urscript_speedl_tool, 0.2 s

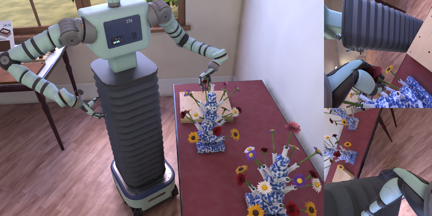R -360 780 1077, 63 22 74, 26 84 -48, 81, tips 13 -10 103, 18 89 104, 3 90 105. L 200 818 1248, 4 82 -57, 99 4 12, 5, tips 12 -28 104, 21 -48 106, 5 -43 104. Base. Camera 1781, -4 60 80, 100 6 0

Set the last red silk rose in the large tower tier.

speedl(in_tool([-0.001, 0.001, -0.002, 0.00, 0.00, 0.00]), a=5) # right
rq_move(0) # right
set_thumb([0.000, 0.000, 0.000]) # right
set_index([0.000, 0.000, 0.000]) # right
set_middle([0.000, 0.000, 0.000]) # right
speedl(in_tool([-0.054, -0.018, 0.078, 0.02, -0.32, 0.01]), a=5) # left
rq_move(255) # left
set_thumb([0.000, 0.000, 0.000]) # left
set_index([0.000, 0.000, 0.000]) # left
set_middle([0.000, 0.000, 0.000]) # left
set_base([0.000, 0.000, 0.00])
